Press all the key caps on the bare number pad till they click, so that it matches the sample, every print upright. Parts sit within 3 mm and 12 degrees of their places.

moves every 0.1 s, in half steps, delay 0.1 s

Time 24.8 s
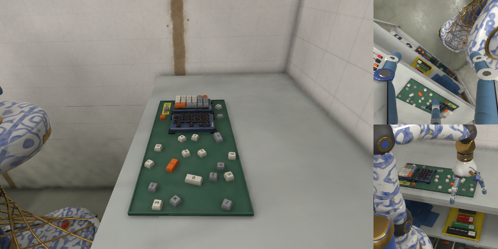C533 R408535318501600499484501599142t500418647i571541647m429541647e345453367

hold
B503501497
B511503491
B522507483
B531509476
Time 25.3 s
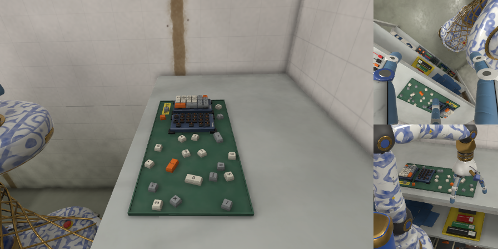C533 R412535318501600500487501599142t500418647i571541647m429541647e350453369

B536510472
B539511470
B539511470
B535510473
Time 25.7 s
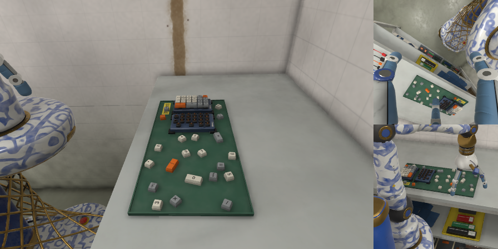C533 R423535319500600499496501600142t500418647i571541647m429541647e366453375

B527508479
B516505487
hold
hold
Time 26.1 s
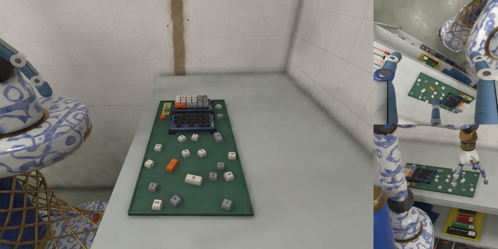C533 R428535319500600499500501600142t500418647i571541647m429541647e374453377

hold
hold
hold
hold
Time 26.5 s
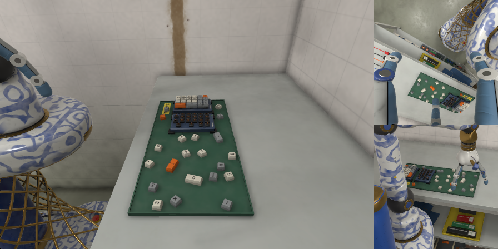C533 R428535319500600499500501600142t500418647i571541647m429541647e374453377

E503501
E518505
E534510
E541512
E530509
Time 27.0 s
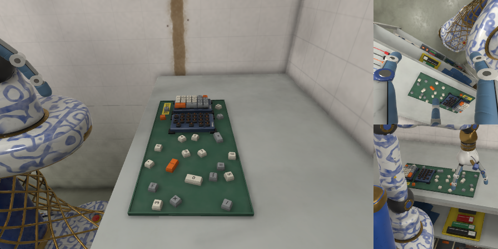C533 R428535319500600499500501600142t500418647i571541647m429541647e374453377

hold
hold
hold
hold
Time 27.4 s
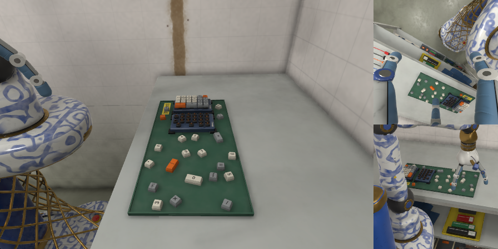C533 R428535319500600499500501600142t500418647i571541647m429541647e374453377

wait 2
R512500499500506500500t500503500i497499500m503498500
R527502500500514502500t500509500i493496500m507496500
R551510500500526502500t500512500i490494500m510494500
R574516501500538500500t500510500i491494500m509495500
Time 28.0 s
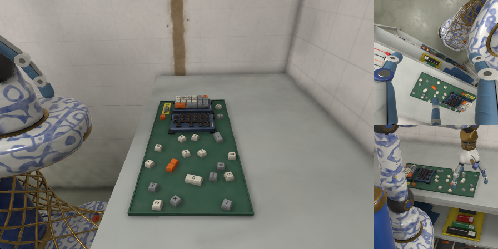C533 R432536319500600500508500600135t500424647i566538647m435538647e379453375

R592526499500548500500t500507500i491495500m509495500
R602534498500556498500t500506500i491495500m509495500
R609542499498558499500t500505500i491495500m509495500
R611546500498558499500t500506500i491495500m509495500
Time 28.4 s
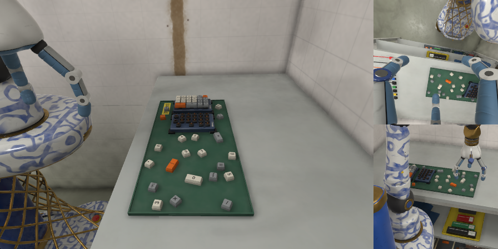C533 R453542319499600500545500589111t500435647i554531647m446531647e397455368

R611552500500558498500t500507500i491495500m509495500
R611556500500558498500t500508500i491494500m509494500
R609560499498556499500t500508500i490494500m510494500
R611564498497558497500t500508500i490494500m510494500
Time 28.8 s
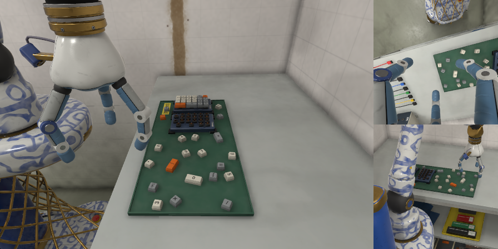C533 R477554319498600501579501562089t500443647i544525647m456525647e419463362

R611568498497558497500t500508500i490494500m510494500
R609570499497556497500t500508500i489494500m511494500
R597566500497550497500t500510500i489494500m511494500
R584558500499544496500t500512499i489494499m511494499
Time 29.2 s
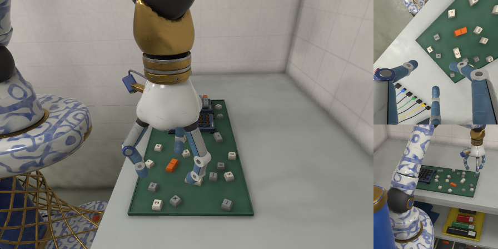C533 R501569319498600500597501524064t500453647i531518647m469518647e440479359

R560540500499532496500t500512499i489493499m511493499
R537524499499518496500t500513500i493496500m507496500
R516512498500508498500t500512500
Rt500511500i496498500m504498500
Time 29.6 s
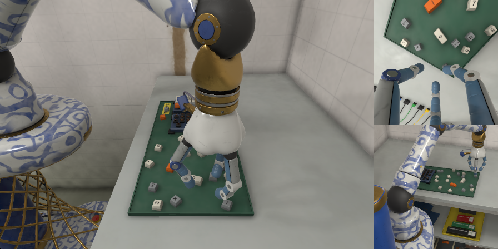C533 R513577319499600500600501503036t500469647i520512647m480512647e447488358

R500498500500500498500t500501500i496498499m504498499
R500498500t500503498i491495496m509495496
Rt500504500i499500500m501500500
Rt500504499i498499499m502499499
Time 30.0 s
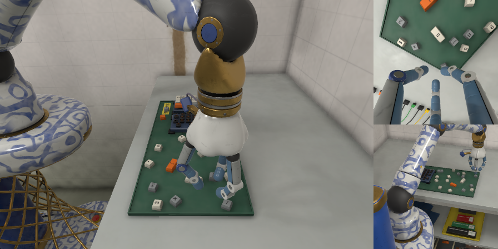C533 R513577319500600500600500503023t500475646i514508645m486508645e447487358

Rt500506499i495497498m505497498
R500498502500502500500t500502501i502501501m498501501
R505500511500508500500t500501500i499499500m501499500
R512502524500518500500t500499501i505503502m495503502
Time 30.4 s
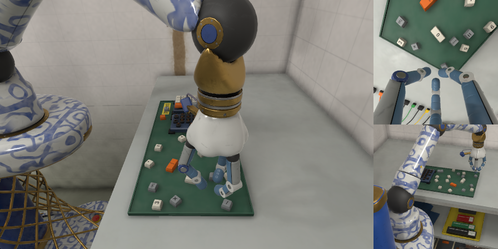C533 R513577319500600500600500501018t500481646i513508645m487508645e447487359

R521504546498532500500
R532506566498548500500
R541506585500562498500
R545508592500568498500
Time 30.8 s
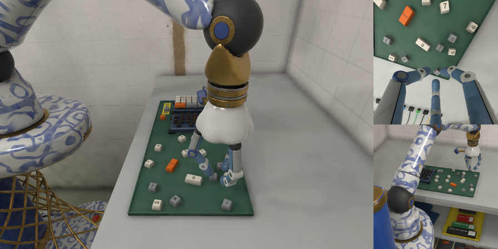C533 R519578331500600500596500472024t500480646i517510646m483510646e450490367

R542508589500564498500
R537508576500556498500
R526504556500540498500
R516502533500524500500
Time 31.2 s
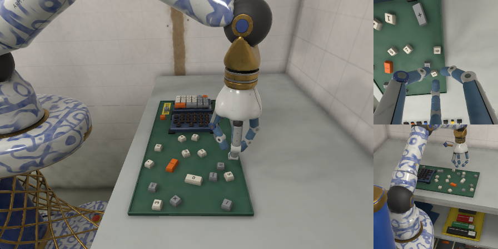C533 R527580349500600500574500433024t500480646i517510646m483510646e454494377

R508500515
hold
hold
hold
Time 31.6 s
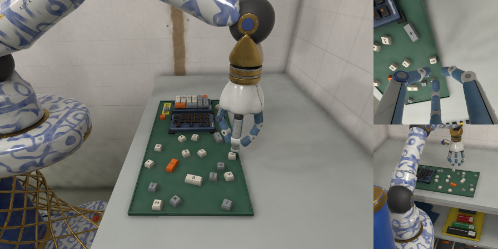C533 R528580352500600500569500428024t500480646i517510646m483510646e454495378

R500500500500502500500
R495500497500496500500
R488500493500484500500e495490503
R475498483500468500500e487478499
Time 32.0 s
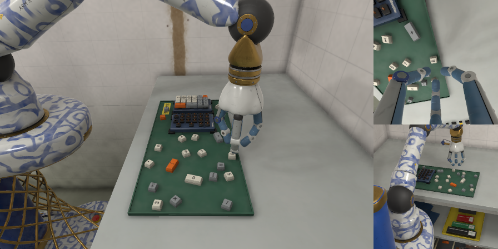C533 R527580351500600500573500431024t500480646i517510646m483510646e454494378

R461498472500448500500e478466487
R446498464502428501500e470458476
R436498458502414501500
R436498458500414502500
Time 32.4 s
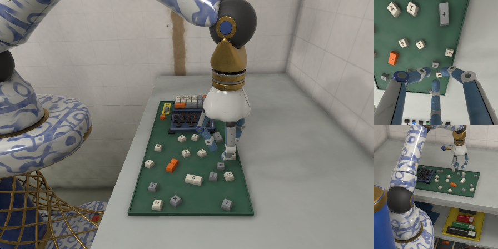C533 R517580344500600500597500476024t500480646i517510646m483510646e447485373

R441498461500420502500
R454498470500436502500
R471498480500458502500
R485498489500478502500
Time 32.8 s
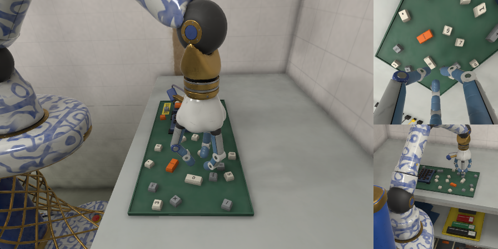C533 R507580337500600500597500523024t500480646i517510646m483510646e441479367

hold
hold
hold
R497500513500498500500
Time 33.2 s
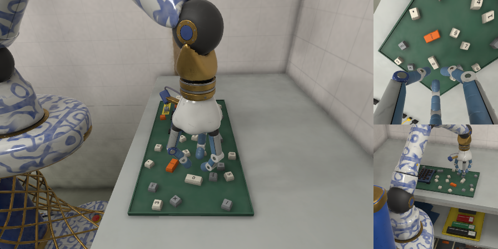C533 R506580336500600500596500527024t500480646i517510646m483510646e441478367

R494500528500494500500
R494500553500490500500
R493500574500486500500
R491500582500484500500
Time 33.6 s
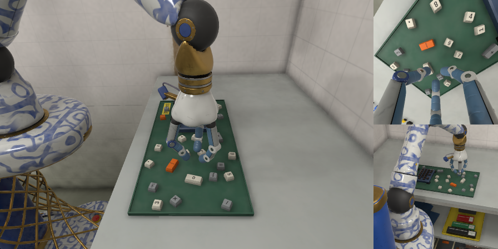C533 R505580347500600500594500534024t500480646i517510646m483510646e439476372

R490498580500486500500
R492500560500490500500
R494500536500492500500
R498500517
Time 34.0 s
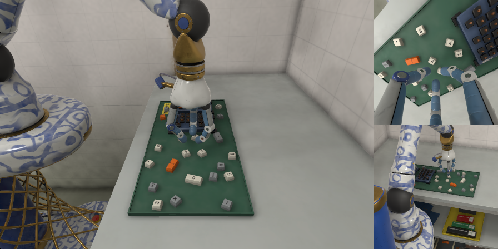C533 R503580361500600500591500542024t500480646i517510646m483510646e436473377

hold
hold
hold
hold
R502500510500508500500
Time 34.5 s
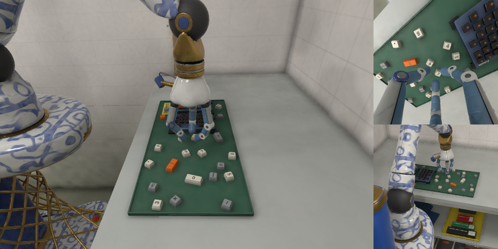C533 R503580361500600500591500542024t500480646i517510646m483510646e436473377

R504500524500520500500
R505500546500538500500
R507500564500554500500
R509500580500566500500
